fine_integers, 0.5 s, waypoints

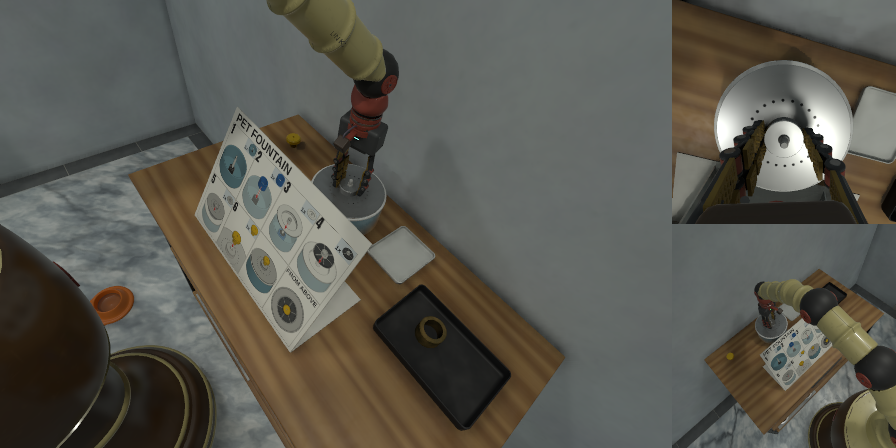R 729 -288 115, 0 0 -100, 0 -100 0, 49. Base. Camera 190 -510 687, 56 25 -79, 54 -83 12
72893,-28803,11499,31415,29,-66,4949,0,0,0

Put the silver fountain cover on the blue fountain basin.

72903,-28772,11531,31442,25,-83,6968,-4,2,2
